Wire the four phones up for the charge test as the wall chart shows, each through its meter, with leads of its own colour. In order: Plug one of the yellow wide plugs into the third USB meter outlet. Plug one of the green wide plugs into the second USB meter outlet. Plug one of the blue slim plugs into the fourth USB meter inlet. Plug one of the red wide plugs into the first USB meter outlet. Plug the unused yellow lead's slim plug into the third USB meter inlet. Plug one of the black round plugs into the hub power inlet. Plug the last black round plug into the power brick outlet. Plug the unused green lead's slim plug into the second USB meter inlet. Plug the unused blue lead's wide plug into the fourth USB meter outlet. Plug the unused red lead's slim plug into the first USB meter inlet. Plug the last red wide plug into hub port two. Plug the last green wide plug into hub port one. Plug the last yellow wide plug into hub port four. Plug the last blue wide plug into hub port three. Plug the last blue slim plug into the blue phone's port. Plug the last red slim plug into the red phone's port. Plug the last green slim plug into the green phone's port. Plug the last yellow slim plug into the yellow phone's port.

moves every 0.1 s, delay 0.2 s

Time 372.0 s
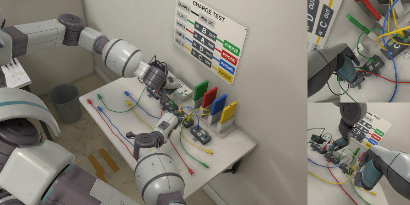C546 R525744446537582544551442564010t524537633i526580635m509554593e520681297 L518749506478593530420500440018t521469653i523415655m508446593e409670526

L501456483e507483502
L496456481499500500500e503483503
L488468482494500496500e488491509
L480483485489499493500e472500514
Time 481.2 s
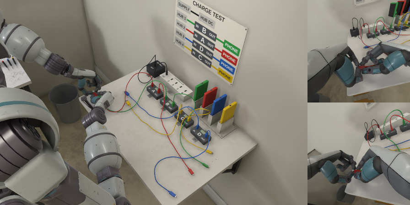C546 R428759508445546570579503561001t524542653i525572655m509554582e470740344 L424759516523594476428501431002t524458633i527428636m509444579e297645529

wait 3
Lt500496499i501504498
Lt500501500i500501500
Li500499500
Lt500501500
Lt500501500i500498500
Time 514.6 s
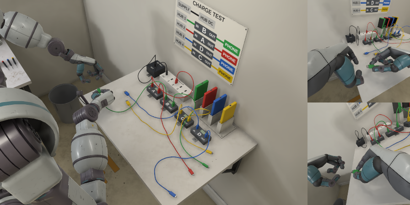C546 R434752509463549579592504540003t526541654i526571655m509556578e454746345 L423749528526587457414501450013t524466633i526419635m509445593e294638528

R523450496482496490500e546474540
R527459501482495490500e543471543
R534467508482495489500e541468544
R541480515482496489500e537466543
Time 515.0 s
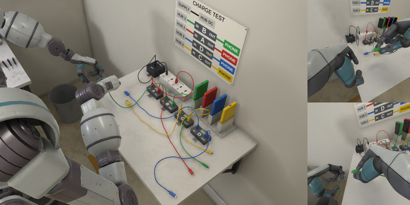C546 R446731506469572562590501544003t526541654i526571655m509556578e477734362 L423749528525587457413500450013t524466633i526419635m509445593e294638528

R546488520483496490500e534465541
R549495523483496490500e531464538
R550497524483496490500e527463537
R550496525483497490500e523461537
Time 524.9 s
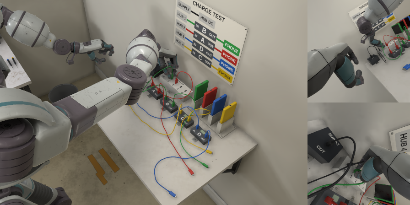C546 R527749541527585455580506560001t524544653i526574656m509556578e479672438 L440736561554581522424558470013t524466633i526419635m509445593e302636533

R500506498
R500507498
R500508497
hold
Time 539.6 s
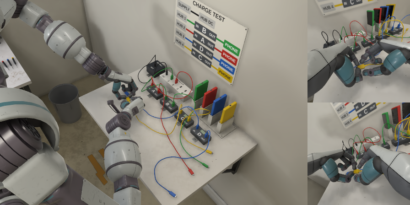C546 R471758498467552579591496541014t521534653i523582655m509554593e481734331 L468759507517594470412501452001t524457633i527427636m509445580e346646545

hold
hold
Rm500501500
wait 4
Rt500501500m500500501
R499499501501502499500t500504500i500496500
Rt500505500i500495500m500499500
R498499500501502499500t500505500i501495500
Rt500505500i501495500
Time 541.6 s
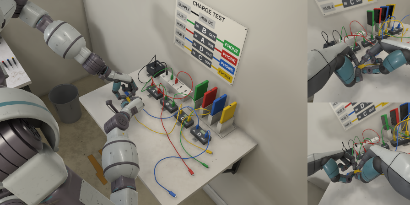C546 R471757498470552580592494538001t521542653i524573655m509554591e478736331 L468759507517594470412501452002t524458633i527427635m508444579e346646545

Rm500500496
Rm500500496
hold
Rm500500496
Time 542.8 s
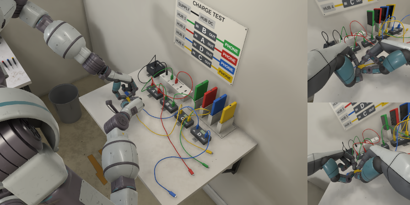C546 R471757498470552580592494538001t524542653i524572655m509556579e478736331 L468759507517594470412501452002t524458633i527427635m508444579e345646545

hold
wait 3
Lt501495498i500505498
Lt500499500i500501500
L500500500t500501500i500499500
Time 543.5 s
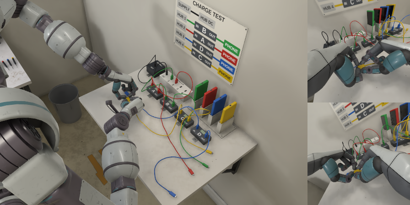C546 R471757498470552580592494538002t524542653i524572655m509556579e478736331 L468759507517594470412501452002t524458633i527427635m508444579e346646545

hold
L500500500t500502500i500499500
Li500498500
Lt501505500i500495500
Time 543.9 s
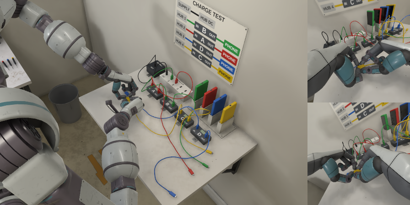C546 R471757498470552580592494538002t525542653i524572655m509556579e478736331 L468759507517594470412501452003t524458633i527427635m508444579e345646545

Lt501509501i499491500m500501505
Lt500509501i498491500m500502509
Lt500508501i499496500m500502509
Lt500507501m500500507
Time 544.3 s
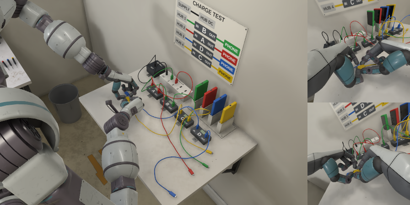C546 R471757498470552580592494539002t526541654i524572655m509556579e478736331 L469759507517594470412501452010t524463632i527419635m508445582e345646545

L499500499i500502500m500500505
R501500501
L500499500t501501500m500500502
L499496502499500500500t501500500
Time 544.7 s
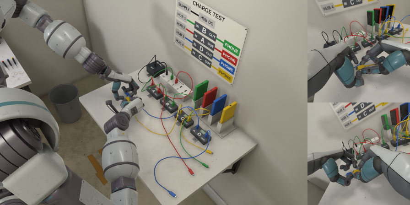C546 R471757498470552580592494539002t525541654i524572655m509556579e478736331 L468758507517594470412501452017t524469633i526418635m508446591e346646545

L496488508496500498500t501499500
L492480517492500495500t501498501
L485479526489500494500t500497500
L484482528490500495500t500497500
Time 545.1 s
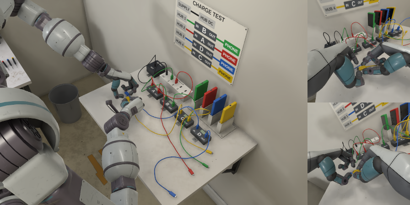C546 R471757499470552580592494539002t526541654i524572655m509556579e478736331 L467754510520592465412501452016t525469633i526418635m508446592e341643544

L490489518494500497500
hold
L501501500499500500500
hold
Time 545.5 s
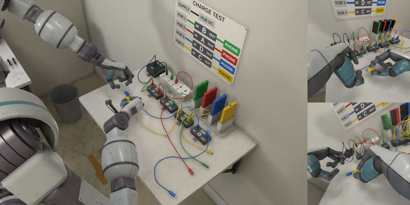C546 R471757499470552580592494538002t526541654i524572655m509556579e478736331 L463749517524587457412501452013t525466633i526418635m508446592e334637544

hold
hold
R507482499494499497500e527485506
R515465498489497493500e549470513
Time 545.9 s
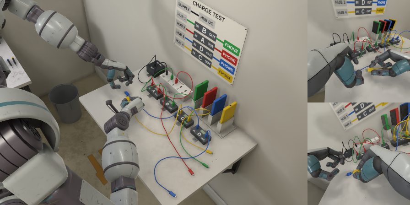C546 R471757499470552580592494538002t526541654i524572655m509556579e478736331 L463749517524587457412501452013t525466633i526418635m508446592e335637544

R523450498485496491500e561459519
R522452496482496491500e557457523
R522450497482495491500e553455527
R524452499482495491500e548454529
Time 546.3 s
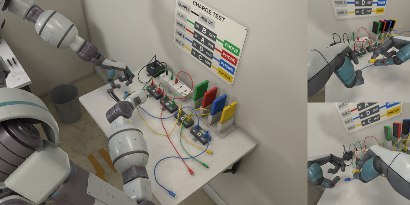C546 R477744497473565571590492542002t526541654i524572655m509556579e492727335 L463749517524587457412501452013t525466633i526418635m508446592e335637544

R528461503482495491500e542455532
R534470508482495490500e536456534
R541481514482495490500e530458535
R546488518482496490500e524460536
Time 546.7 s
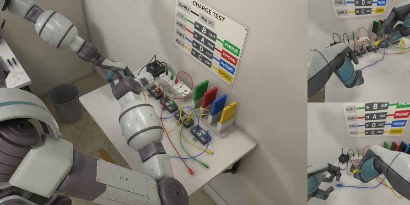C546 R490727497480585549586491550002t527541654i524572655m509556579e514705349 L463749517524587457412501452013t525466633i526418635m508446592e335637544

R548495520482496491500e519463536
R549497521482496491500e514465536 L498499500501500499500
R549498522483496490500e511466537 L488492499506500497500
R549498522483496490500e508467538 L477484498511500495500
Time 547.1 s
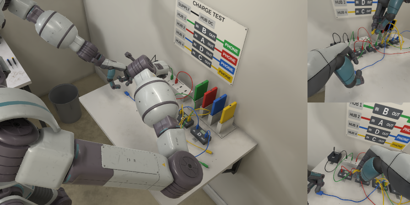C546 R507724503489595528582493556002t527541654i524572655m509556579e521694360 L463749517524587457412501452013t525466633i526418635m508446592e335637544

R547498521483496490500e504469539 L469479498515499493500
R546497521484496490500e501470540 L468476499517498492500
R546501520484497489500e497472540 L474479504518498491500
R543508519484497490500e493477541 L483484510518499491500
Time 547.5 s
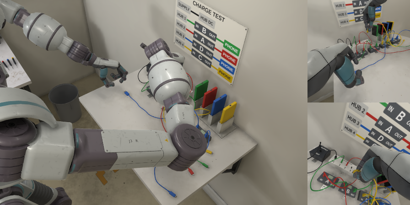C546 R530723512502600501577498563002t527541654i524572655m509556579e524677380 L452741517532591475414518453013t525466633i526418635m508446592e314642537

R532520516484496490500 L495490517518499491500
R519533511484496490500 L504494523518499491500
R507543506486496490500 L513498528518499491500
R501543504489497492500 L517500532517499492500e514509505
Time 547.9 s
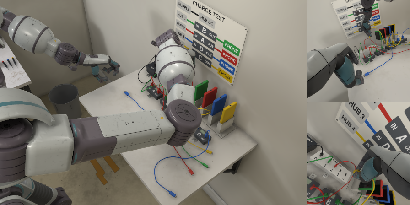C546 R545731517515596478574504567002t527541654i524572655m509556579e520671395 L449736524543590499418539459013t525466633i526418635m508446592e305644534

R499536502494498495500 L517502530516499493500e516509506
R499525500 L514502526514499493500
R499514499 L509502514508499496500
hold
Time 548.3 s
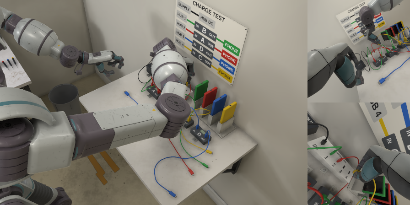C546 R545745517523592468573506569002t527541654i524572655m509556579e514675402 L456736537552583519423556469013t525466633i526418635m508446592e310647535

hold
hold
hold
hold
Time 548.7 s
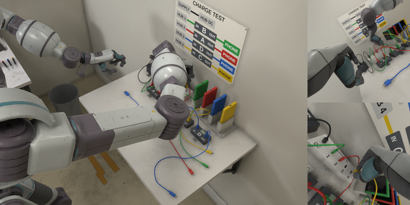C546 R545746517523592469573505569002t527541654i524572655m509556579e514675402 L457736539553582522424557470013t525466633i526418635m508446592e311648536

hold
hold
R502503500499501502500
R503505501499502504500
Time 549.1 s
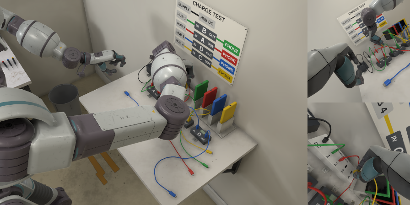C546 R545746517523592469573505569002t527541654i524572655m509556579e514676402 L457736539553582522424557470013t525466633i526418635m508446592e311648536

R502506501
R501504500 L500500501
R499503500500500501500
R499502499
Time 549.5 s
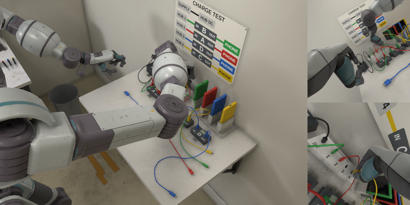C546 R546748517519593467574508567002t527541654i524572655m509556579e513676403 L457736539553582522424557470013t525466633i526418635m508446592e311648536

R497502498e502498499
R497502498
R497502498
hold
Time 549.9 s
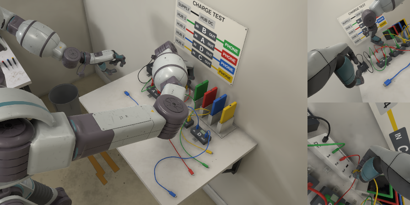C546 R545748517519593468574509567002t527541654i524572655m509556579e514676403 L457736539553582522424557470013t525466633i526418635m508446592e311648536

R499501499500497500500
R499501499500495500500
R501502500500496500500
R502502501
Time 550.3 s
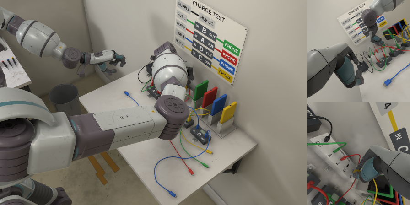C546 R545748517520593469571508570002t527541654i524572655m509556579e514676401 L457736539553582522424557470013t525466633i526418635m508446592e311648536

R503502502500505501500
R503503502500510500500
R501503501500506500500
R499503500499499500500
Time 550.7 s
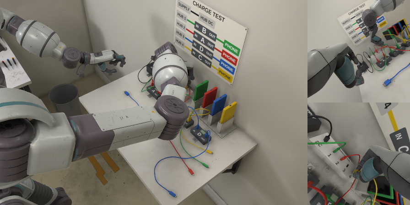C546 R545748517519593468573508568002t527541654i524572655m509556579e514676402 L457736539553582522424557470013t525466633i526418635m508446592e311648536

R500503498499497500500
R500503499500498500500
hold
hold
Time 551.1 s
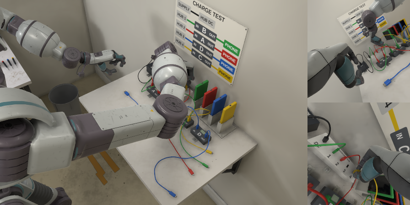C546 R545749517519593467574509567002t527541654i524572655m509556579e513676403 L457736539553582522424557470013t525466633i526418635m508446592e311648536

hold
Rt499520493
R501503499t497520493
R501504499500502500500t496521493
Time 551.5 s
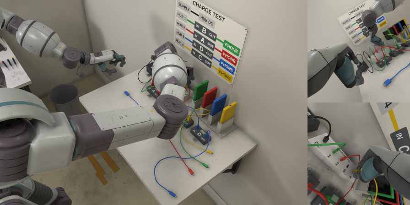C546 R545749517519593468574508567002t527541654i524572655m509556579e513676403 L457736539553582522424557470013t525466633i526418635m508446592e311648536

R500504499500504500500
R498504499500504500500
R498505499t503519494
R498506498
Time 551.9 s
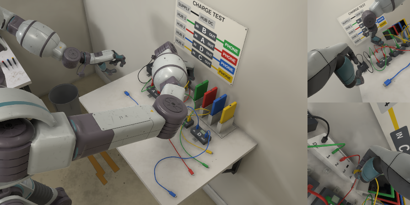C546 R545749517518593468576508565001t521543653i524573655m509556579e513676404 L457736539553582522424557470013t525466633i526418635m508446592e311648536

hold
hold
hold
hold
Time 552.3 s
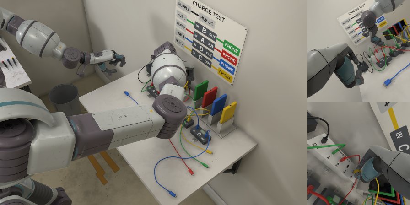C546 R545749517518593468576507564001t522543653i524573655m509556579e512677404 L457736539553582522424557470013t525466633i526418635m508446592e311648536

R499506498
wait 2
R499505499499502501500
R499504499499504501500
R498504499499506500500
R498504499499507500500
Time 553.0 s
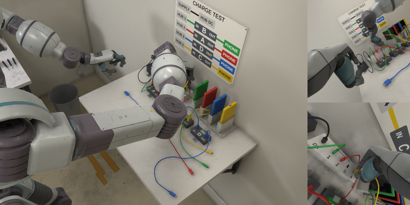C546 R545749517518593468577508563001t522543653i524573655m509556579e512677404 L457736539553582522424557470013t525466633i526418635m508446592e311648536

R498504499499502500500
R498504498499495501500
R498504497499491501500e507499490
R498505497500491501500e507499491
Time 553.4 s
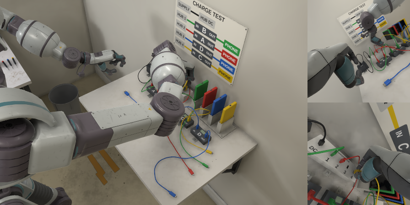C546 R545749517516593466581508558001t522543653i524573655m509556579e511677406 L457736539553582522424557470013t525466633i526418635m508446592e311648536

R499505498500498500500
R499505499500504501500
R498506499499505501500
hold
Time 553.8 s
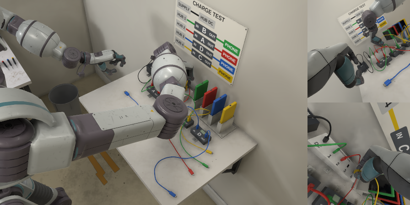C546 R545749517519593468575507565001t523543653i524573655m509556579e513676403 L457736539553582522424557470013t525466633i526418635m508446592e311648536

R498507498
hold
hold
hold
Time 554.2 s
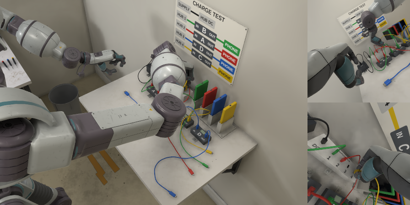C546 R544749517517593467578508562001t522543653i524573655m509556579e512677405 L457736539553582522424557470013t525466633i526418635m508446592e311648536

hold
hold
Rt504525491
Rt504527490
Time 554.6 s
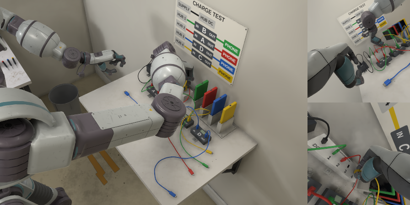C546 R544749517517593467578508562001t522543653i524573655m509556579e512677405 L457736539553582522424557470013t525466633i526418635m508446592e311648536

hold
Rt504525491
Rt503523491i504477492
hold
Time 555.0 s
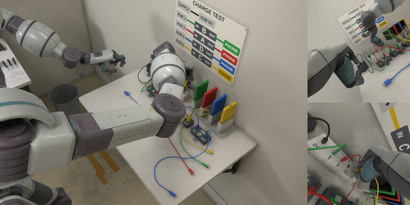C546 R544749517517593467578508562000t523546653i523576656m509556579e512677405 L457736539553582522424557470013t525466633i526418635m508446592e311648536

R500505498
hold
hold
hold
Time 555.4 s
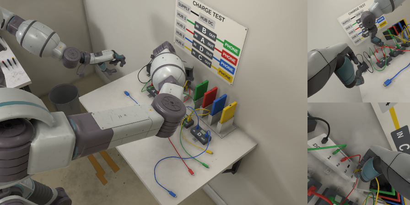C546 R544749517517593467578508562000t523546653i523576656m509556579e512677405 L457736539553582522424557470013t525466633i526418635m508446592e311648536

hold
R499506498
hold
R498507498
R498508498
R498509498
R498510498
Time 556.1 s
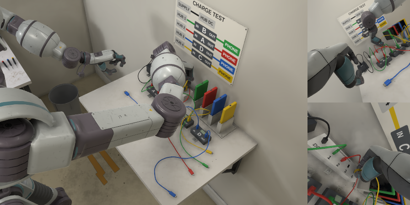C546 R544749517517593467578508562000t523546652i523576656m509556579e511677405 L457736539553582522424557470013t525466633i526418635m508446592e311648536

R498511497
hold
hold
R500504499
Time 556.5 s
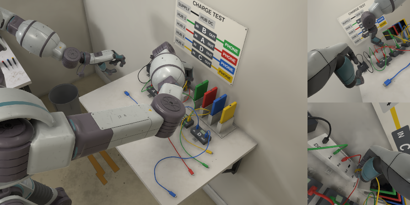C546 R544751517517593467578508562000t523547652i523577656m509556579e511678405 L456736539553582522424557470013t525466633i526418635m508446592e311648536

hold
hold
hold
hold
